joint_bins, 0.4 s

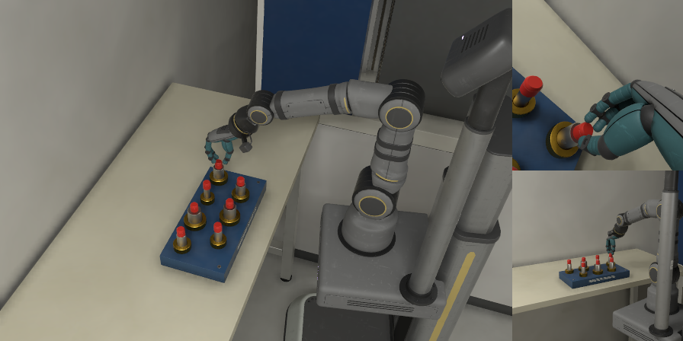R joints 12 -9 2 121 -4 31 7, 454 -66 111, 0 0 -100, 97 -25 0, 15, tips 12 24 105, 21 52 106, 4 52 106. Torso joints 416. Base. Camera 254 1010 1118, 7 -72 -69, -99 -12 2

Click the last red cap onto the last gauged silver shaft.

126 87 125 116 133 181 121 154 128 114 128 128 144 128 129 144 128 128 128 128 128
